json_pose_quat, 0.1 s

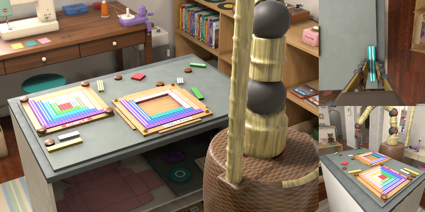R 373 -338 40, 0 0 -100, -20 -98 0, 24. Base. Camera -697 990 920, 68 -54 -50, -64 -77 -3
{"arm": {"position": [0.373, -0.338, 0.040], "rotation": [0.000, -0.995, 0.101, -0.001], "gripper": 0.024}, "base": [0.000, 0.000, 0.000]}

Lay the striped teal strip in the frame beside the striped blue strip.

{"arm": {"position": [0.374, -0.337, 0.046], "rotation": [0.000, -0.995, 0.101, 0.001], "gripper": 0.018}}
